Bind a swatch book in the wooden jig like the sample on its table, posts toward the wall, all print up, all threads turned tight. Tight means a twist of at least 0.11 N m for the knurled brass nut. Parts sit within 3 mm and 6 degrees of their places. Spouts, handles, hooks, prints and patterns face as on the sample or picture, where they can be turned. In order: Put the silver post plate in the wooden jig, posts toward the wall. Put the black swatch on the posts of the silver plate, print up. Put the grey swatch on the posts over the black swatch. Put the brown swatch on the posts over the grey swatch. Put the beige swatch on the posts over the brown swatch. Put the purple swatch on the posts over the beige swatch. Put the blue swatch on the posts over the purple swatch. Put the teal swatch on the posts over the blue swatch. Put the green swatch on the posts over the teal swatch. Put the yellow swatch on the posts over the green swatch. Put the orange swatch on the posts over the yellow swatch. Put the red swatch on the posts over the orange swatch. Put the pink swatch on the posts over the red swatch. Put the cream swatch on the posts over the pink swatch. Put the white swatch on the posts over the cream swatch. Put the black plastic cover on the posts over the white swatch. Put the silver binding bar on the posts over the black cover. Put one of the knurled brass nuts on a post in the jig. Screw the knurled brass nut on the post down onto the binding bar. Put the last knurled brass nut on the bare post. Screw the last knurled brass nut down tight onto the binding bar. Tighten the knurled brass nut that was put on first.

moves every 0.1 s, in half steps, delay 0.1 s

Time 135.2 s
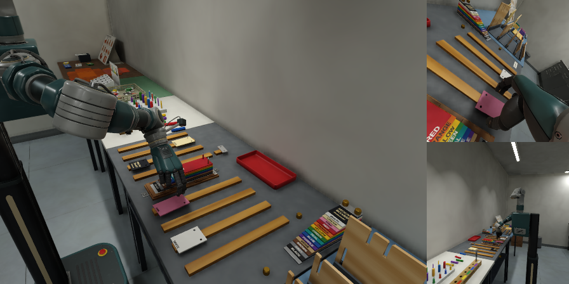C529 R467633416500600499557499418063t515508625i524585626m506585625r490540566l478539559e437547368

R488530479499500498500
R496518498
hold
hold
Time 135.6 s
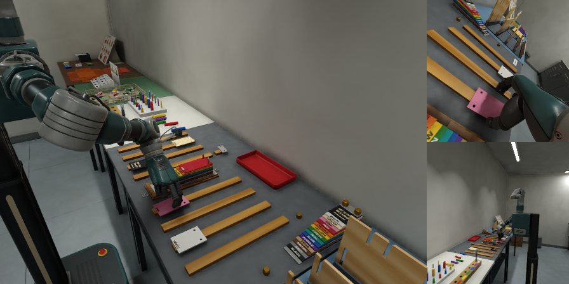C529 R466639412501600498557498418063t515508625i524585626m506585625r490540566l478539559e433551364

hold
hold
hold
R497514502
R497528502
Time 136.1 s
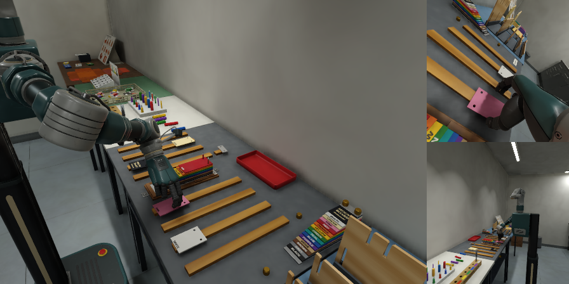C529 R465639412501600498557498418063t515508625i524585626m506585625r490540566l478539559e433551364

R496534501
R497528499
R496516501
hold
